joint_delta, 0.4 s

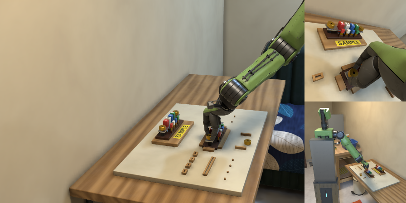R joints -17 37 95 -93 120, 274 -493 890, 5 -6 -100, -39 -92 4, 12, tips 15 28 124, 15 65 126, 7 44 63, -10 42 56. Torso joints 885. Base. Camera 1256 348 1491, -61 -71 -34, -75 66 -5

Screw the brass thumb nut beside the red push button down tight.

R341601554830218505t500496500i500503500m500500500r500500500 B500500500
